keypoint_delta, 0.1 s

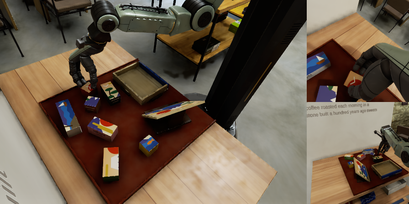R -196 527 536, 13 94 -33, -82 28 50, 42, tips 19 23 149, 31 84 150, 8 85 150, -14 51 68. Base. Camera 591, 8 75 66, 99 -10 0

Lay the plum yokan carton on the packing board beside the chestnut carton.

R504474490499510514484504527t500496500i500506500m500506500r500499503 B500500500
